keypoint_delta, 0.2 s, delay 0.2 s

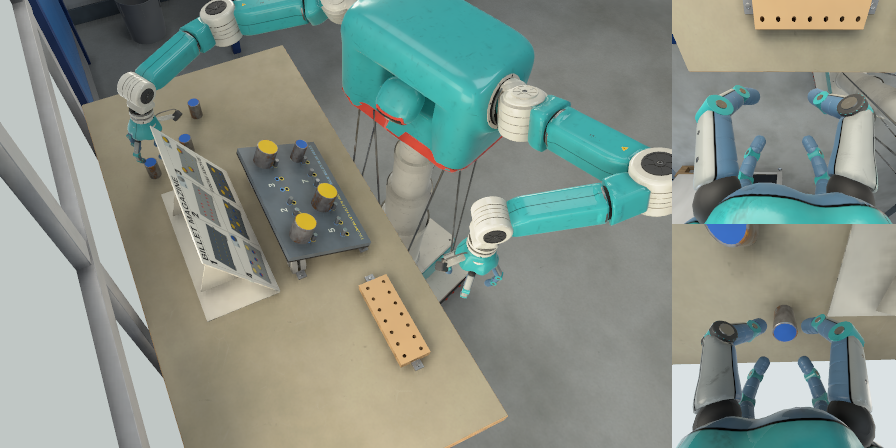R -508 1208 1012, -11 99 -8, -34 -11 -93, 54, tips 0 -34 123, 34 0 123, 0 33 123, -34 0 123. L 287 1088 567, 0 100 -1, -94 0 35, 70, tips 0 42 123, 42 0 123, 0 -42 123, -42 0 123. Base. Camera 1303, 0 84 54, 100 0 0

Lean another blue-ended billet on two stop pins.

R494508494501500503498499495t500500500i500500500m500500500r500500500 L500500500505500499496500502t500500500i500500500m500500500r500500500 B500500500
